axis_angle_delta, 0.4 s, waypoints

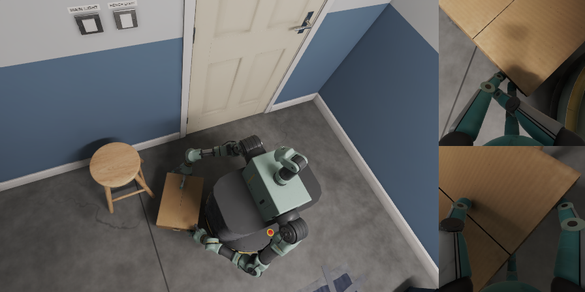R 339 -374 201, 41 30 -86, -33 -83 -45, 142, tips 0 -82 147, 72 42 146, -71 41 147. L 394 -19 201, 27 -59 -76, -75 -63 22, 31, tips 0 -34 130, 11 -14 155, -17 -10 156. Camera 563 161 1931, -30 -35 -89, -91 39 15

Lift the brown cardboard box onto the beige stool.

right position: 2.0 -0.3 5.8; rotation: 0.81 -0.36 0.47 0.8; gripper: 13.4; thumb: 0.0 0.0 -0.1; index: -0.9 -1.5 0.5; middle: 0.0 -0.7 0.1
left position: 1.8 -1.8 6.0; rotation: -0.88 0.05 -0.47 1.1; gripper: 1.5; thumb: 0.0 0.0 0.0; index: 1.0 1.0 0.1; middle: 0.9 1.1 -0.4
